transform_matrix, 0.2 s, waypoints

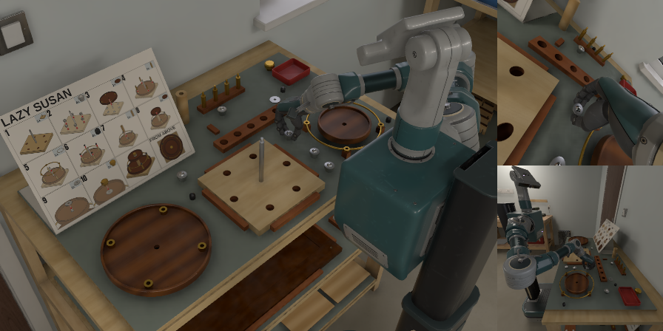R 505 -175 37, 1 -1 -100, 100 2 1, 22, tips 15 25 124, 24 62 126, 6 63 125, -10 40 66, -21 39 60. Base. Camera -296 688 1066, 53 -47 -70, -67 -74 0
matrix: -0.017 1.000 0.007 0.505 1.000 0.017 -0.008 -0.175 -0.008 0.007 -1.000 0.037; gripper: 0.022; thumb: 0.015 0.025 0.124; index: 0.024 0.062 0.126; middle: 0.006 0.063 0.125; ring: -0.010 0.040 0.066; little: -0.021 0.039 0.060
base: 0.000 0.000 0.000

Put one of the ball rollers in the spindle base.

matrix: -0.017 1.000 0.007 0.505 1.000 0.017 -0.008 -0.175 -0.008 0.006 -1.000 0.037; gripper: 0.012; thumb: 0.016 0.036 0.122; index: 0.023 0.060 0.124; middle: 0.006 0.058 0.124; ring: -0.010 0.040 0.064; little: -0.021 0.039 0.058
